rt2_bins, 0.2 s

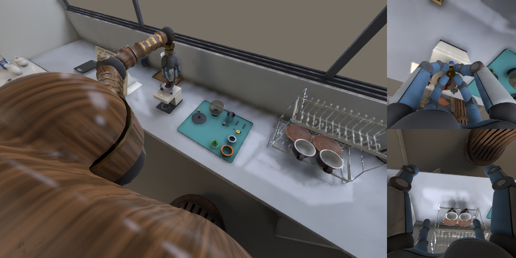R 365 -469 1303, 0 0 -100, 61 79 0, 195, tips 0 -110 179, 109 0 179, 0 109 179, -109 0 179. L 704 669 1071, -9 -1 -100, 95 -30 -8, 22, tips 0 20 179, 21 0 179, 0 -22 179, -20 -1 179. Base. Camera 94 42 1656, 47 33 -82, 57 -82 0

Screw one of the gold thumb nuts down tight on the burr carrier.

0 128 128 128 128 128 128 0 128 128 128 128 128 128 128 128 128 128 128 128 127 128 128 126 128 96 249 128 122 125 119 128 123 128 137 123 137 128 123 128 128 128
